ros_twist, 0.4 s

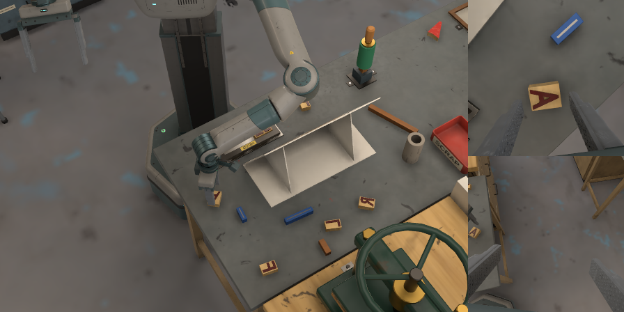R 489 -278 1400, 52 9 -85, 17 -98 0, 128. L 618 113 908, 0 0 -100, 99 -15 0, 66. Base. Camera 1621 287 2682, -54 -5 -84, -2 100 -5

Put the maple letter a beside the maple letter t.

right_twist: {linear: {x: 0.000, y: 0.000, z: 0.000}, angular: {x: 0.00, y: 0.00, z: 0.00}}
right_gripper: {position: 0.128}
left_twist: {linear: {x: 0.000, y: 0.002, z: -0.062}, angular: {x: 0.00, y: 0.00, z: 0.00}}
left_gripper: {position: 0.066}
cmd_vel: {linear: {x: 0.000, y: 0.000}, angular: {z: 0.000}}
